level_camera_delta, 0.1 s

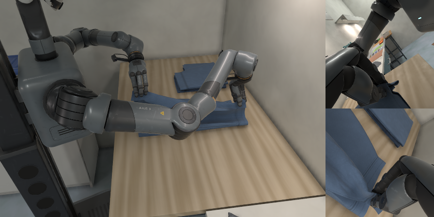R 298 600 866, 21 96 -20, -7 22 97, 1, tips 16 33 125, 24 50 125, 6 51 125, -13 48 121. L -119 509 818, 10 89 -44, -19 45 87, 0, tips 14 -36 123, 24 -50 125, 6 -51 125, -13 -48 121. Base. Camera 705, -2 58 81, 100 4 0

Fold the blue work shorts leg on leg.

R502497494502500501499t504533487i498483493m500491495r500501500 L503492493500498500500t506472488i498518491m500510495r500500499 B500500500
